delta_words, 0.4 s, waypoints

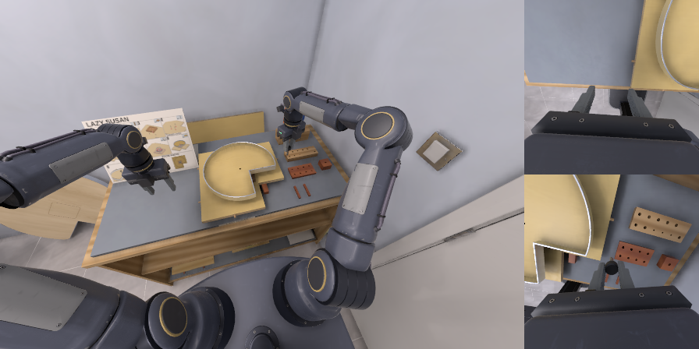R 118 538 575, 1 100 0, 82 0 57, 22. L -343 504 331, 1 100 0, 98 -1 22, 60. Base. Head -14 52. Camera 739, 0 79 62, 100 0 0

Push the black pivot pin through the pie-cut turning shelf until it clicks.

R left 116 down 1 near 22 tipaway 0 close 22 L left 18 up 5 near 11 ccw 3 B500500500
